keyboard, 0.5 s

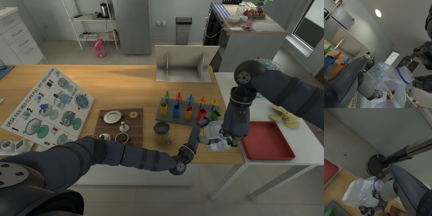R 241 470 319, 0 93 37, -2 37 -93, 32, tips 15 27 124, 24 66 125, 7 82 125, -10 40 67, -21 39 59. L 227 547 374, 98 1 21, 19 33 -92, 60, tips 2 -6 123, 21 -80 126, 3 -82 127, -12 -85 122, -29 -87 109. Base. Head 22 48. Camera 1620, 0 74 67, 100 0 0

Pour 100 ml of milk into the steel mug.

R> f1 e44 j18 x32 thumb 5 36 -16 index -3 -22 -8 middle 0 -23 -7 ring 0 0 -4 little 1 0 -3 L> x14 thumb -2 1 0 index 0 1 -1 little 1 -1 0
